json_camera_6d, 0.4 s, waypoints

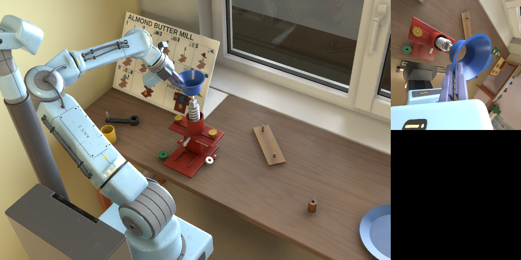R -53 -153 1599, 60 51 61, 78 -54 -31, 3. Camera 1295, -7 -73 -68
{"arm": {"position": [-0.053, -0.153, 1.599], "rotation": [-0.169, -0.667, 0.726, 0.780, -0.540, -0.315], "gripper": 0.003}}

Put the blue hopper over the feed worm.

{"arm": {"position": [-0.048, -0.112, 1.638], "rotation": [-0.168, -0.670, 0.723, 0.784, -0.536, -0.314], "gripper": 0.000}}
